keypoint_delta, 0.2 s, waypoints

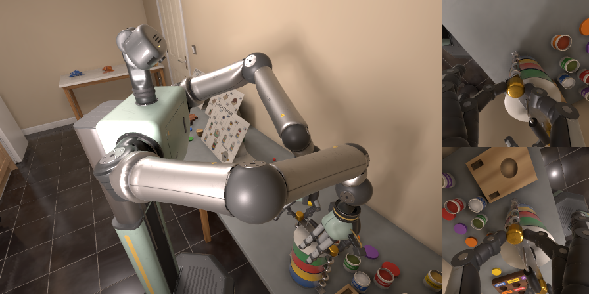R 280 642 413, -1 100 0, -99 -1 -12, 21, tips 0 -21 144, 23 84 143, 0 18 146, -23 84 143. L 220 643 545, 0 100 0, 98 0 -18, 21, tips 0 21 144, 23 -77 145, 0 -18 146, -23 -78 145. Base. Camera 1665, -4 55 84, 100 7 0

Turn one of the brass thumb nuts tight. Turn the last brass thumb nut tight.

R501500500485500500512500501t500499500i500501500m500499500r500501500 L500500501487500503513500495t500501500i500500500m500501500r500498500 B501500499
